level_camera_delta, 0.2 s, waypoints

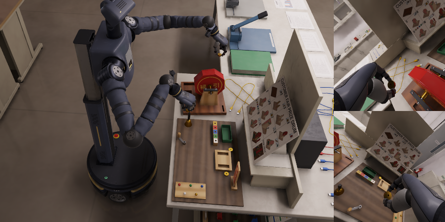R 131 1213 1167, 4 100 0, 100 -4 -9, 8, tips 15 32 125, 15 65 126, 7 45 63, -10 43 56, -22 42 51. L 357 1226 1667, -3 100 -5, -97 -2 26, 10, tips 15 -29 124, 15 -64 125, 6 -44 65, -10 -42 58, -21 -41 53. Base. Camera 1535, 1 73 69, 100 -2 0

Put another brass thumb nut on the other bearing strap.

R514512533499482497492t501511497i502489497m500500501r500499500l501500501 L495518498498482502490t501493499i501507499m500500500r500500500l500500500 B500500500
